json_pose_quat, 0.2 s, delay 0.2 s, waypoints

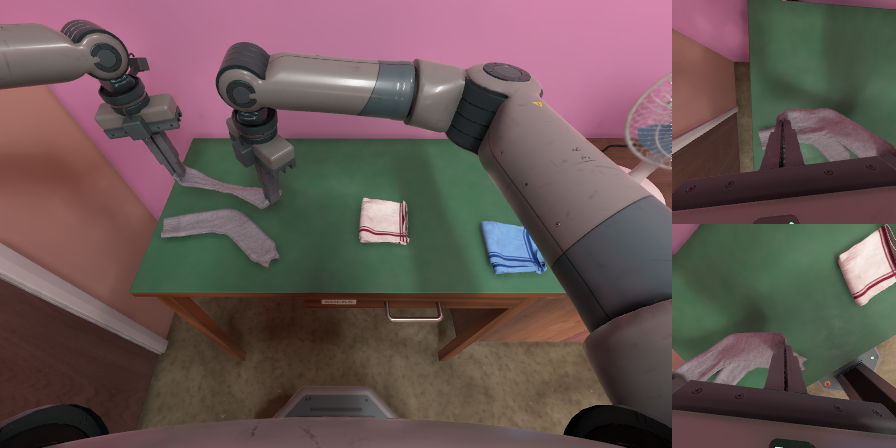R 548 137 224, 4 4 -100, -72 -70 -6, 2. L 619 357 224, 1 -6 -100, 18 -98 6, 3. Base. Head 0 54. Camera 129 3 709, 58 0 -82, 0 -100 0
{"right": {"position": [0.548, 0.137, 0.224], "rotation": [0.026, -0.921, 0.388, -0.009], "gripper": 0.002}, "left": {"position": [0.619, 0.357, 0.224], "rotation": [0.030, 0.996, 0.090, 0.003], "gripper": 0.003}, "base": [0.000, 0.000, 0.000], "head": [0.001, 0.949]}

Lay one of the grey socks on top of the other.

{"right": {"position": [0.545, 0.138, 0.221], "gripper": 0.000}, "left": {"position": [0.616, 0.358, 0.222], "rotation": [0.030, 0.995, 0.090, 0.004]}}
